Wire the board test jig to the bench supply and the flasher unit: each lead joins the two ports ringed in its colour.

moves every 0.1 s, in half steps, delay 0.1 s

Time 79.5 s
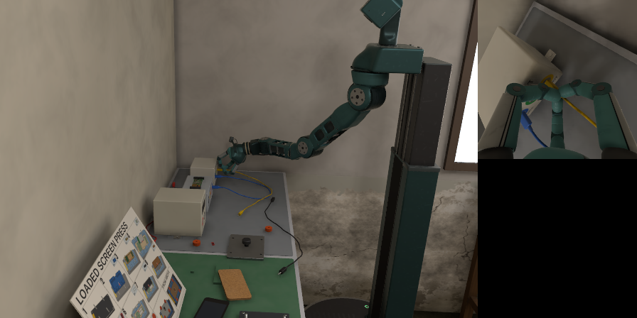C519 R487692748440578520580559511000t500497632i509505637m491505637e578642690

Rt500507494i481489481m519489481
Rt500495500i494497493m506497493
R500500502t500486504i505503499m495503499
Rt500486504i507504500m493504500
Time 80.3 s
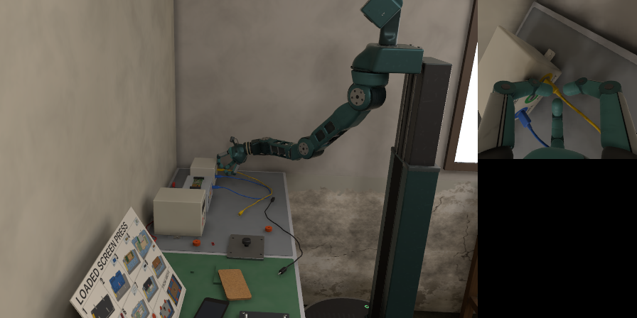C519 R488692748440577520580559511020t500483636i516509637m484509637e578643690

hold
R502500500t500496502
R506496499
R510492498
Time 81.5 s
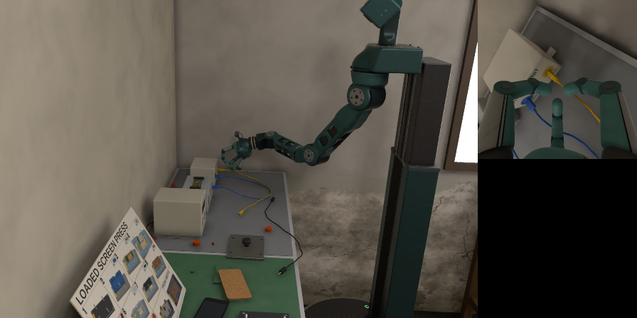C519 R493685746440578520580559511021t500482637i516509637m484509637e584649686

R493482475496488501500
R488472453494480501500
R488464433492472502500
R491464418492468502500
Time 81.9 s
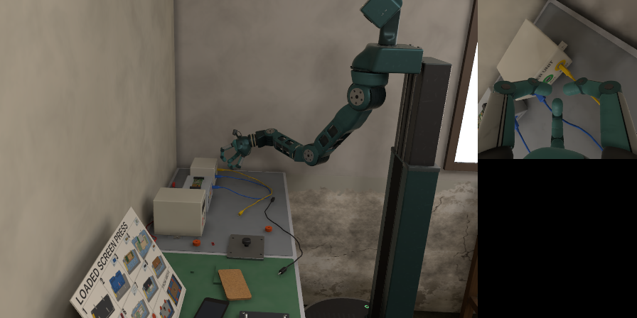C519 R491680739438578510578560518021t500482637i516509637m484509637e583649685

R496468411492466500500
R501476406491464496500
R505484405493464495500
R508492402493464495500
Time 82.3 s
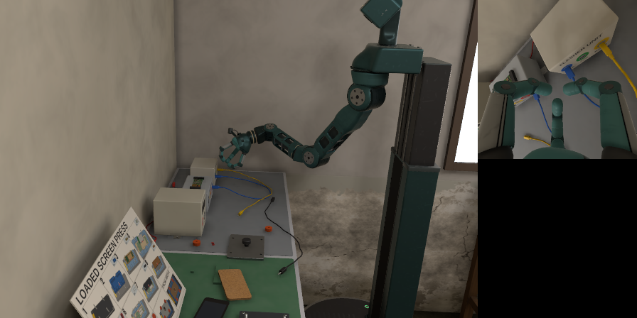C519 R491674719439578490572561533021t500482637i516509637m484509637e583650683

R512500401492464493500
R516508403492464493500
R519512404492466493500
R523520407494466493500
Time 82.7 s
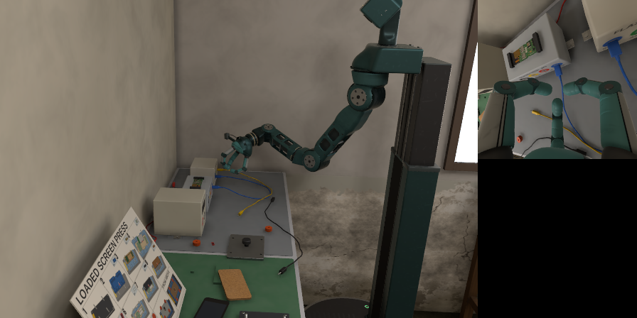C519 R494675697447580472564560549021t500482637i516509637m484509637e583652678

R526526411496466493500
R530530418496466493500
R533534424499466494500
R537540431501466494500
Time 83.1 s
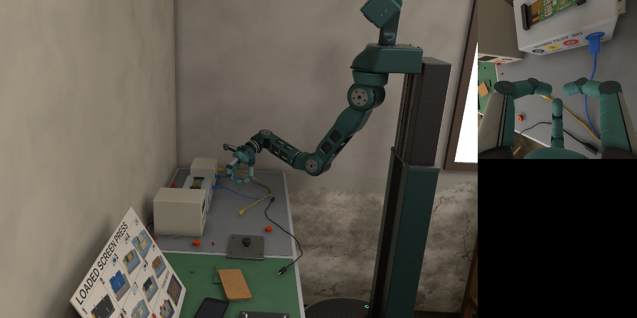C519 R500681678460582458553558562021t500482637i516509637m484509637e583655673

R536542439501468494500
R536542447503470495500
R534540456504474497500
R524530468502482498500
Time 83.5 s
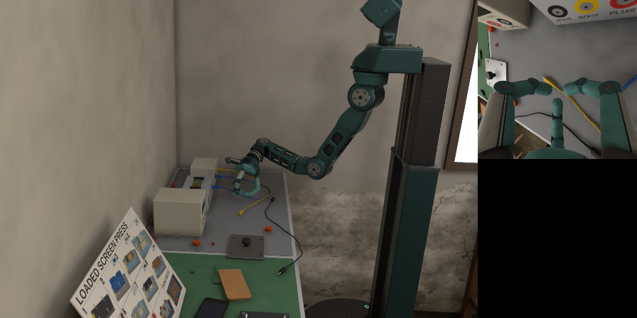C519 R509690665474584452539555574021t500482637i516509637m484509637e584656669

R515518483500488498500
R509510492
R503504495500496500500
hold
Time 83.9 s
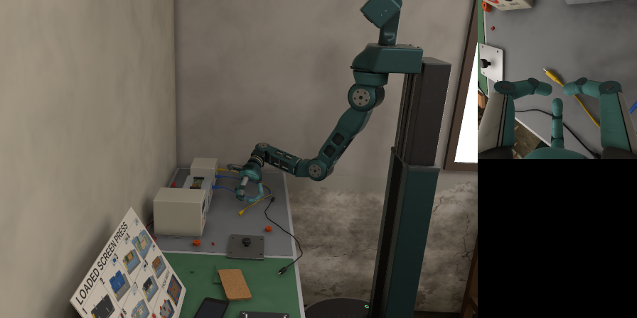C519 R512693662478584451534554577021t500482637i516509637m484509637e585657667

hold
hold
R496508493
R494516483
R493526475
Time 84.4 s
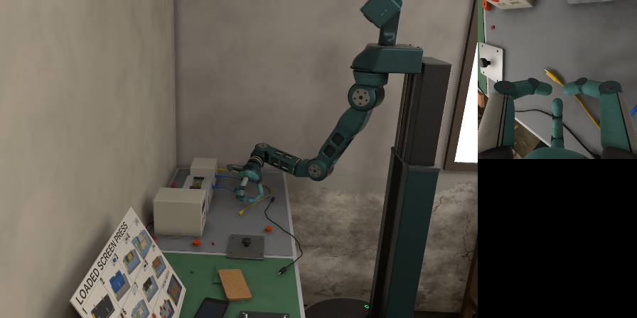C519 R511694661478584450534554577021t500482637i516509637m484509637e585657667

R492532473502500500500
R494528481
R496520491
R499512496
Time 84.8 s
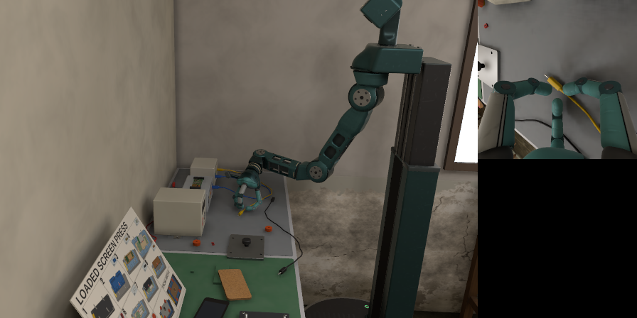C519 R510700656479585451534553578021t500482637i516509637m484509637e585658664

R500506498
R500504500
hold
hold
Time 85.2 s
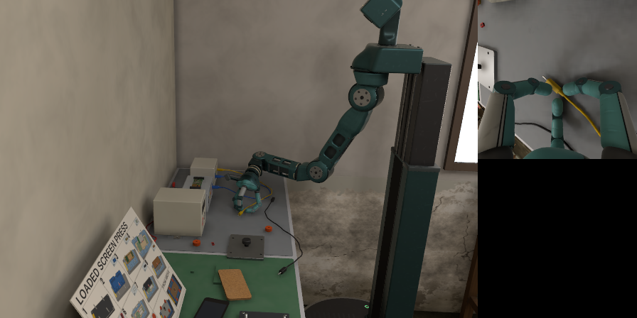C519 R510702655479585451534553578021t500482637i516509637m484509637e585658664

R498504500500502500500t500505500i495497500m504497500
R498506502
Rt500505500m505497500
Rt500504500i495497500m505497500
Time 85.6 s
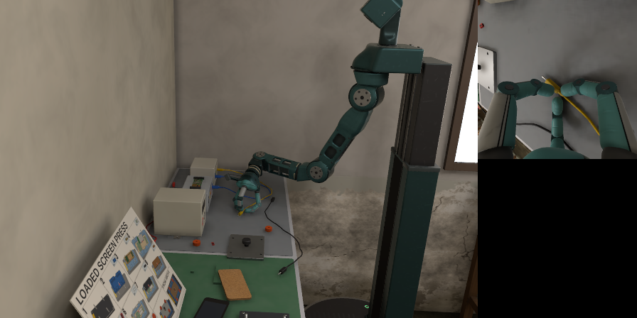C519 R510702656478585451534553577013t500486637i513507637m486508637e585658664

Rt500504500i495497500m505497500
Rt500504500i495497500m505497500
Rt500500499i499499499m502499499
Rt500502498i496498496m504498496
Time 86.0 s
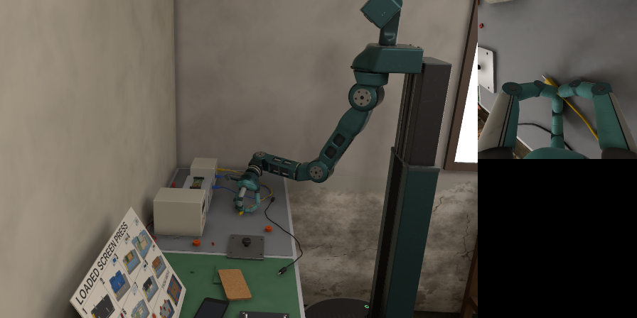C519 R510702656478585451534553577005t500490637i509505638m490506638e585658664

Rt500503498i494497495m506497495
Rt500504498i493496495
Ri493496494m507496495
R498502500t500503498i492495493m508496494
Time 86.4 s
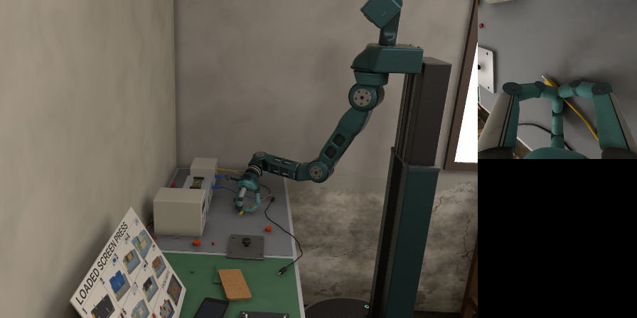C519 R510702656478585451534553577002t500493634i509505637m490506637e585658664

R498496500t500503499i492495493m508495494
R498488502t500503499i491495493m509495494
R501476504m509495493
R503468504
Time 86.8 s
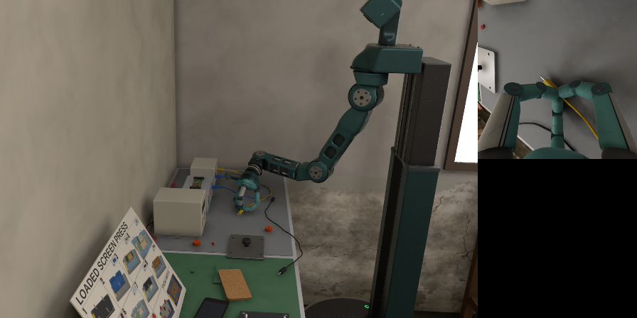C519 R510700656478585451534553577002t500494634i509505637m490505637e585658664

R503472504
R503480504
R500488502
hold
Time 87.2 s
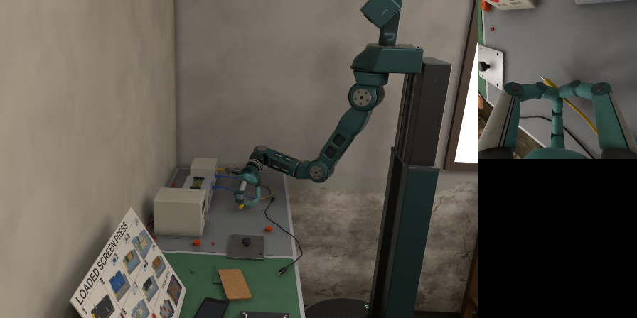C519 R510695657478585452534553577002t500494634i509505637m491505637e585658664

hold
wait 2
R496498503500506500500
R493496506502512498500
R488494509504520497500
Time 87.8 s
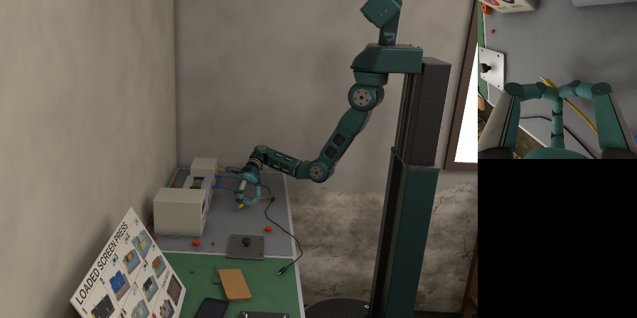C519 R510694657477585452537553576002t500494634i509505637m491505637e586658664

R484490510504526497500
R482486512504532497500
R480484512504534497500
R480484512504536499500
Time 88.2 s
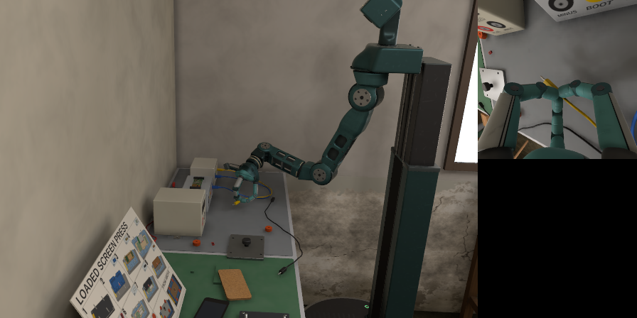C519 R506692660470587460553550569002t500494634i509505637m491505637e588659662

R481486514502536500500
R481488514502536500500
R482490514502536500500
R482494514502536502500
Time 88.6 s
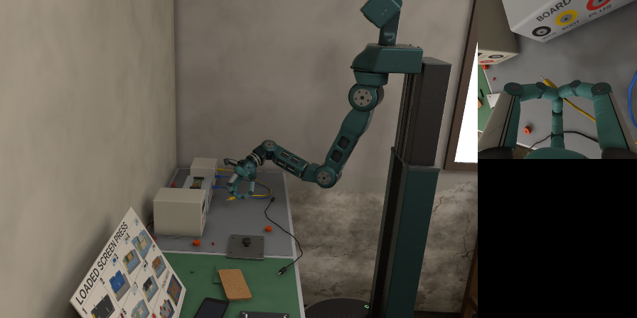C519 R501689663462587471570548553001t500494634i509505637m491505637e592661659

R484498513502536502500
R487500515502536502500
R487504515502536502500
R489506517500536502500
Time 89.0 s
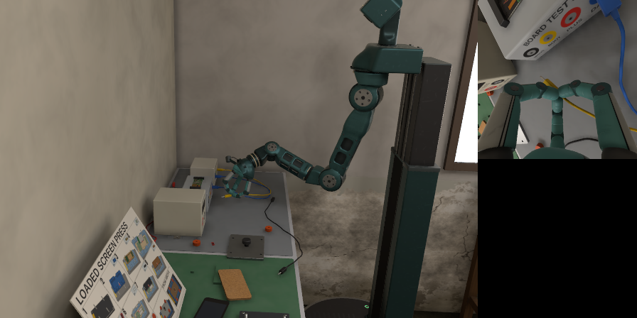C519 R498689667455588483581548533001t500494634i509505637m491505637e596663656

R493508516500536502500
R493510516499536504500
R489512515499534506500
R482510512500528508500
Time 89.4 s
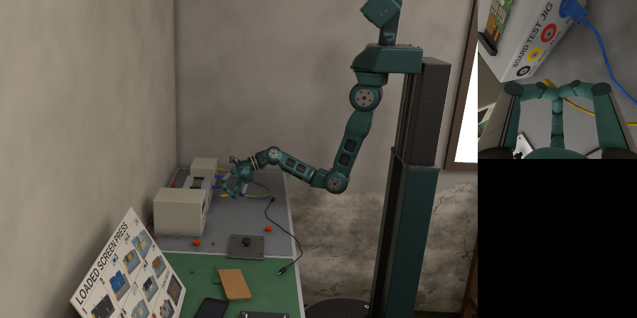C519 R496691671450586495586550510001t500494634i509505637m491505637e600664652

R479506508502522508500
R481504506501514504500
R484502503500506502500
hold
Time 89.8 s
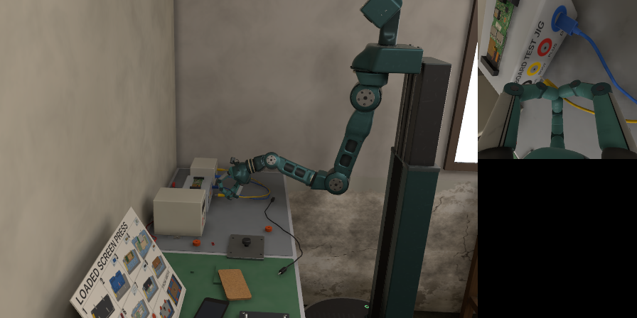C519 R492692673446584503584554499001t500494634i509505637m491505637e600664651

R496500499
R498500500
hold
hold
R494500499500502498500
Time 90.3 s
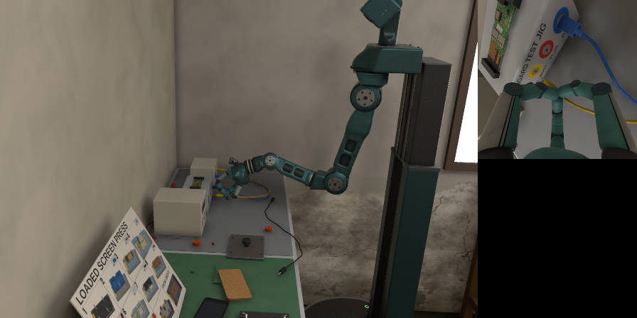C519 R491692673446584503584554499001t500494634i509505637m491505637e599664651

R486500501498502498500
R480500500498502498500
R480500500
R484500499
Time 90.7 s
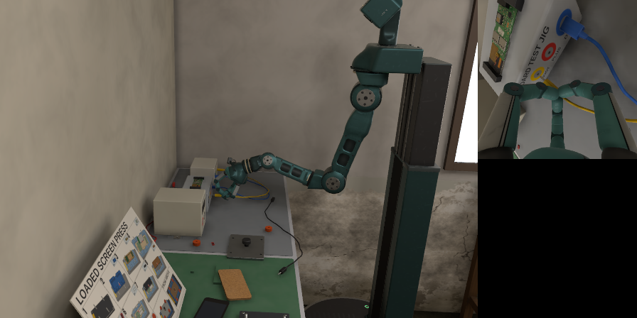C519 R488692673447585502585553497001t500494634i509505637m491505637e596663652

R492500502
R496498501
hold
hold
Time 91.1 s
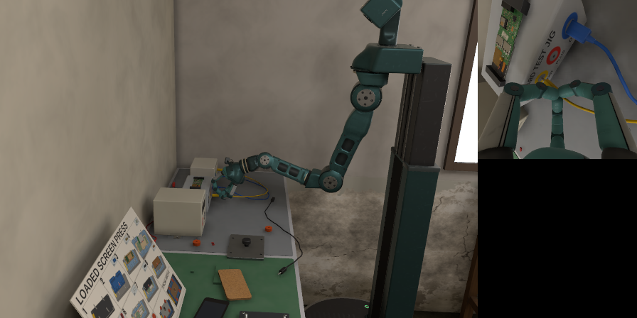C519 R486692673447585502585553497001t500494634i509505637m491505637e594663652

hold
hold
R494500501500500502500t500508495i484491486m516491487
R490500500501500504500t500514489i477487476m523487477
R488500501499500506500t500515487i474485472m525486473
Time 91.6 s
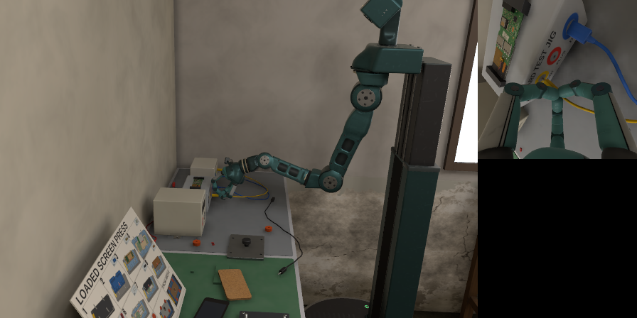C519 R486692673446584503584554497001t500494633i509505637m491505637e594663652

R488500501499500506500t500515488
R486500501m525485473
R484498501501502504500
R482498500
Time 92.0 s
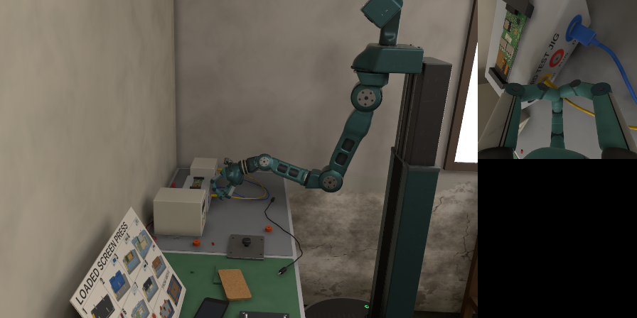C519 R484693673444583503583556497000t500496632i509505637m491505637e594663652

R482498500500500502500
hold
hold
R492498502
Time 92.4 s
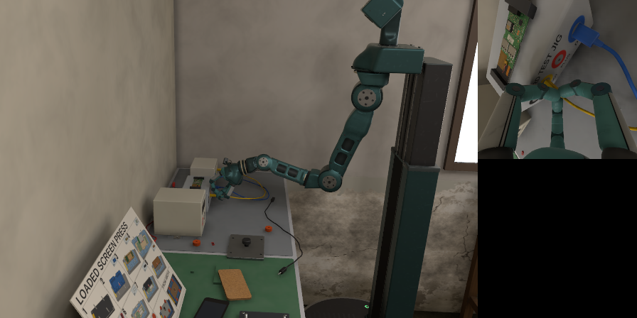C519 R483692673444583503583556497000t500496632i509505637m491505637e593662653

R498498500
R502498500
R502498502
Rt500508494i480488480m519489481
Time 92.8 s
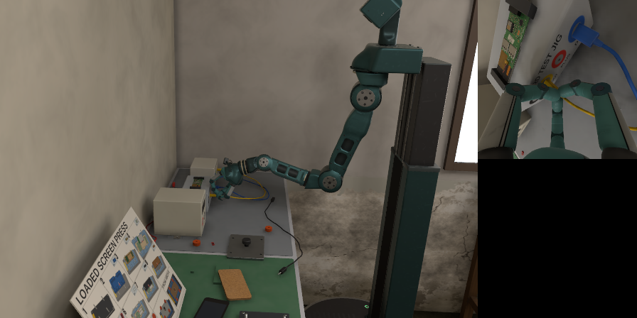C519 R483692673443582503582557497000t500496633i509505638m491505637e594663652

R502498500t500496500i494497492m505497493
Rt500487504i506503499m495503499
Rt500486504i508504499m493504499
Ri508505500m492505500
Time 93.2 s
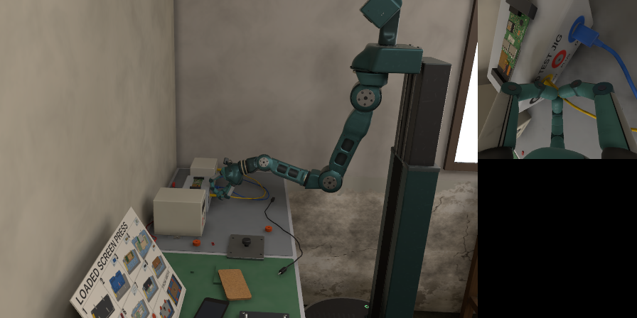C519 R484692673443582503582557497007t500489634i511506636m489506636e594663652

Rt500492503i504502501m496502501
R496500501t500493503
hold
R496500501t500493503
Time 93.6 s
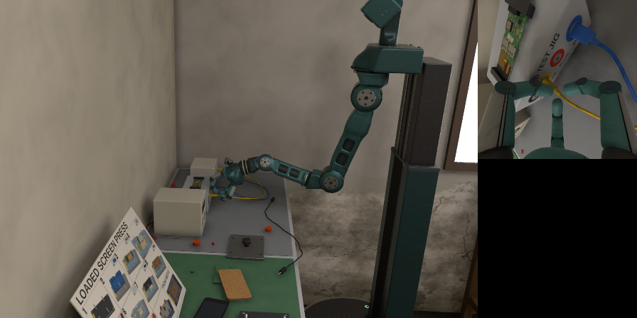C519 R484692673443582503582557497019t500484635i516509637m484509636e595663652

R498500500
R502496500t500493503
R506490501
R514478499
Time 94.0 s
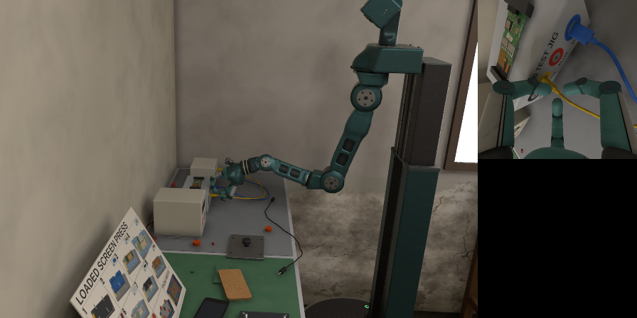C519 R485692673443582503582557497022t500480637i516509637m484509637e595663652

R522470497t500498501
R520468500t500503499
R516474501t500505498
hold
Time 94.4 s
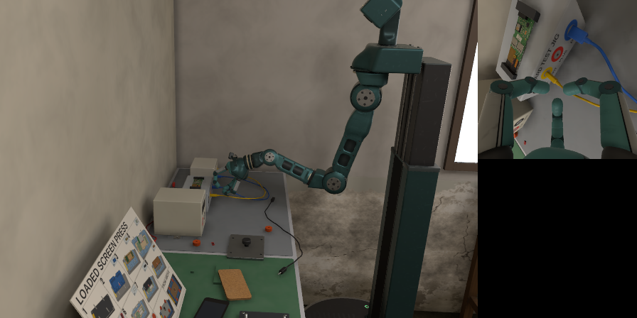C519 R489686673443582503582557497023t500478638i516509637m484509637e598664651

R502498500
R500500500
hold
R500498498
R498494490502496500500
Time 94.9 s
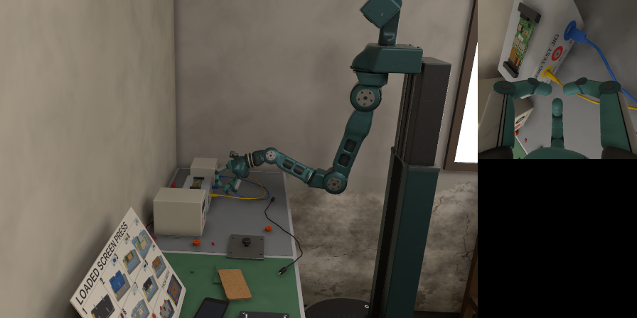C519 R490685673443582503582557497021t500481636i516509637m484509637e598664651

R497488478506488501500
R495478458512478499500
R495468438518470498500
R497460419522464499500
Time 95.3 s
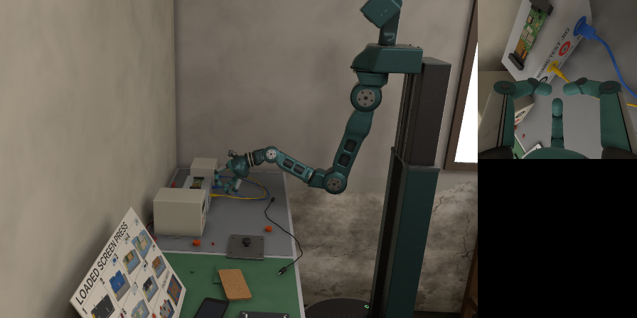C519 R489682668443582502582557506021t500481636i516509637m484509637e598664651

R499458408525458501500
R504460401527452502500
R508462400528450504500
R513468399526450505500
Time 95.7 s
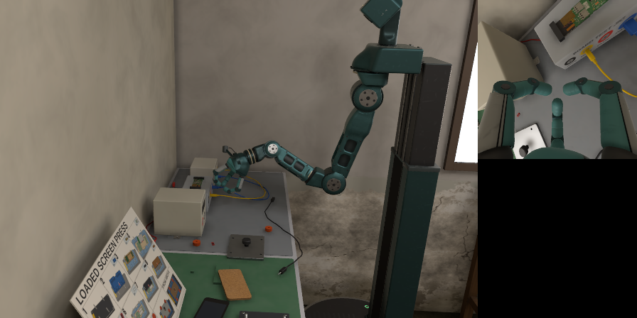C519 R489673649442582500575553541021t500481636i516509637m484509637e595663648

R517474396526450505500
R523480395526450505500
R525484397526452505500
R530490398524452505500
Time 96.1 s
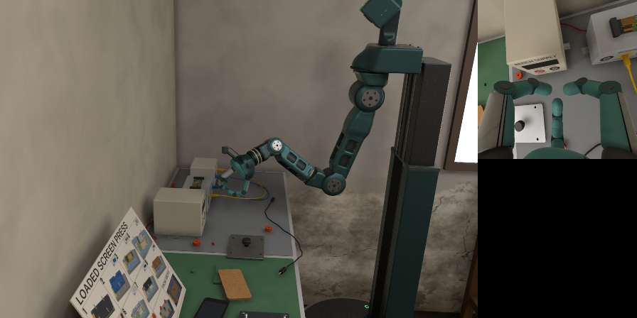C519 R493668626440580495551543574021t500481636i516509637m484509637e593663645

R534494399522450506500
R539502402522450506500
R541506405522452506500
R547512410522452506500
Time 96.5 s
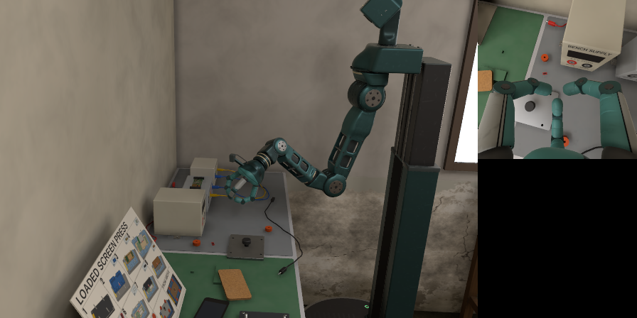C519 R500666604439579487518529594021t500481636i516509637m484509637e592662640

R549518414522450506500
R553522419524450507500
R556526425524450507500
R557532433524450507500
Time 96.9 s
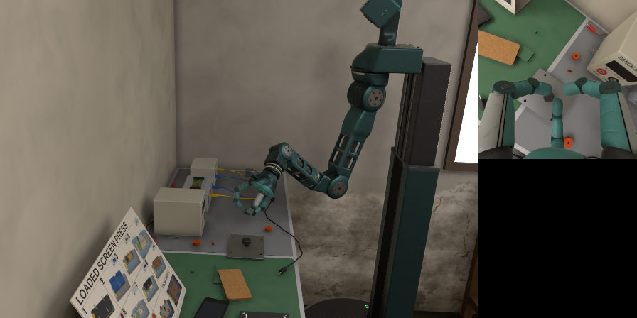C519 R510670585441578480482512598021t500481636i516509637m484509637e593662636

R559534439522450508500
R560536444522450508500
R561540452522452508500
R561540459520454506500
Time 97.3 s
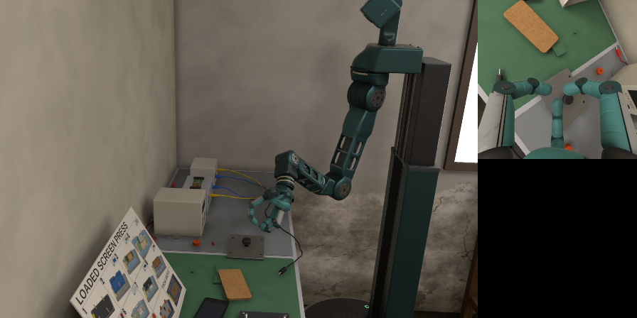C519 R523677572445579472447493585021t500481636i516509637m484509637e595662633

R560540465518454506500
R557538470515458505500
R554538476515460505500
R549534481513464503500
